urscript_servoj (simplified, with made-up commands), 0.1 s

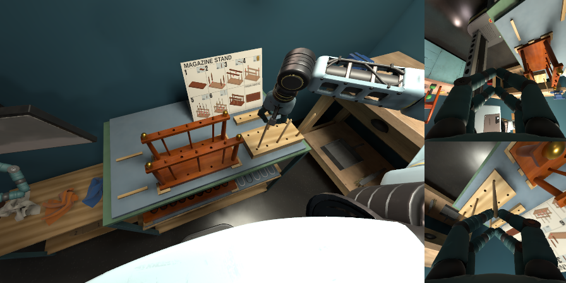R joints 103 78 -105 127 75 -86 1, 425 -327 1055, 21 -17 -96, 65 76 1, 4, tips 19 -9 131, 19 11 131, -19 5 131, -19 -7 130. L joints 117 88 -117 96 -54 104 -18, 346 382 1104, -30 -53 -79, 87 -50 0, 0, tips 19 8 130, 19 -5 130, -19 -7 131, -19 6 131. Torso joints 785. Base. Head -16 57. Camera 120 -19 1473, 53 -15 -84, -28 -96 0
right: servoj([1.7990, 1.3559, -1.8358, 2.2133, 1.3045, -1.4998, 0.0134])
right: rq_move(246)
right: set_thumb([0.019, -0.009, 0.131])
right: set_index([0.019, 0.011, 0.131])
right: set_middle([-0.019, 0.005, 0.131])
right: set_ring([-0.019, -0.007, 0.130])
left: servoj([2.0408, 1.5402, -2.0358, 1.6702, -0.9373, 1.8080, -0.3183])
left: rq_move(255)
left: set_thumb([0.019, 0.008, 0.130])
left: set_index([0.019, -0.005, 0.130])
left: set_middle([-0.019, -0.007, 0.131])
left: set_ring([-0.019, 0.006, 0.131])
set_torso([0.785])
set_base([0.000, 0.000, 0.0000])
set_head([-0.2835, 0.9892])

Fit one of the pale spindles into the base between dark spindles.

right: servoj([1.8817, 1.2616, -1.7290, 2.1801, 1.4478, -1.6338, 0.0336])
right: rq_move(255)
right: set_thumb([0.019, -0.002, 0.128])
right: set_index([0.019, 0.001, 0.127])
right: set_middle([-0.019, -0.004, 0.127])
right: set_ring([-0.019, 0.001, 0.126])
left: servoj([2.0401, 1.5385, -2.0363, 1.6678, -0.9370, 1.8075, -0.3195])
left: set_thumb([0.019, 0.006, 0.129])
left: set_index([0.019, -0.001, 0.129])
left: set_middle([-0.019, -0.003, 0.129])
left: set_ring([-0.019, 0.002, 0.129])
set_base([0.000, 0.000, 0.0004])
